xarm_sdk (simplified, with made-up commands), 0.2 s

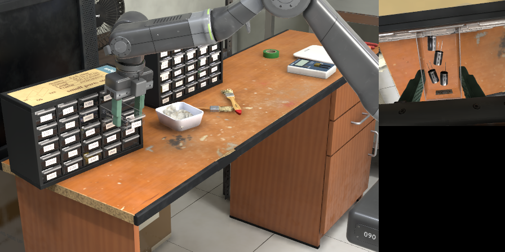R 284 -659 140, -3 -14 -99, -98 18 0, 55. Camera 1337 299 734, -74 -54 -40, -59 81 -1
arm.set_servo_cartesian([284.3, -658.9, 140.3, 179.9, -8.2, -100.4])
arm.set_gripper_position(422)

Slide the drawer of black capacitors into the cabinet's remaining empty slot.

arm.set_servo_cartesian([280.4, -664.6, 144.2, 180.0, -5.9, -98.9])
arm.set_gripper_position(376)
